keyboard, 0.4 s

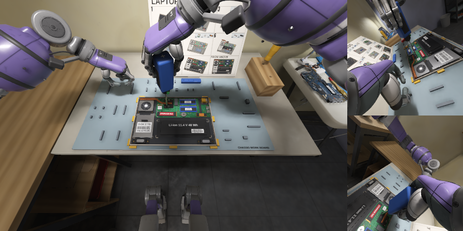R -26 219 267, -1 99 12, -100 -1 -4, 36, tips 15 21 124, 21 74 126, 3 70 126, -12 64 121. L -200 342 335, 0 100 0, -99 0 -17, 4, tips 17 -33 107, 18 -61 108, 7 -43 74, -10 -40 66. Base. Head 0 60. Camera 421, 0 87 50, 100 0 0

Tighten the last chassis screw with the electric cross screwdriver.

R> a18 r2 s34 k3 e19 x16 thumb 0 2 -2 index 0 -2 -2 middle 1 -1 0 ring 0 -2 0
